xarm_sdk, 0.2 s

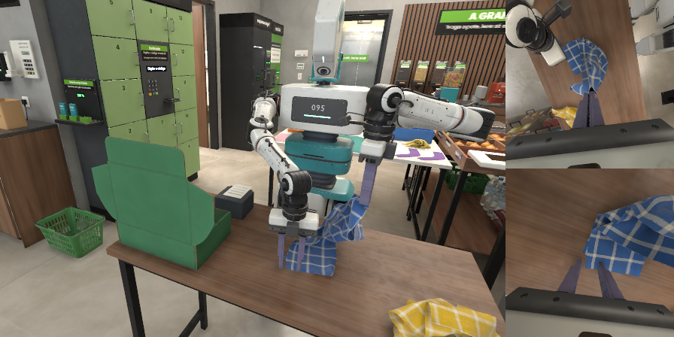R 559 49 14, 0 0 -100, -22 98 0, 40. L 481 213 228, 0 0 -100, -99 12 0, 2. Base. Camera 1186 205 558, -85 -38 -36, -42 91 2
right.set_servo_cartesian([558.5, 48.5, 13.8, 179.8, -0.1, -167.3])
right.set_gripper_position(263)
left.set_servo_cartesian([480.9, 213.4, 228.2, -180.0, -0.1, -97.1])
left.set_gripper_position(14)
base.move(0.0, 0.0, 0.0)

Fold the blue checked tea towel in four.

right.set_servo_cartesian([558.5, 48.6, 11.8, 179.9, 0.0, -167.4])
right.set_gripper_position(230)
left.set_servo_cartesian([481.4, 213.5, 228.0, -180.0, -0.1, -97.1])
left.set_gripper_position(12)
base.move(-0.1, 0.0, 0.0)
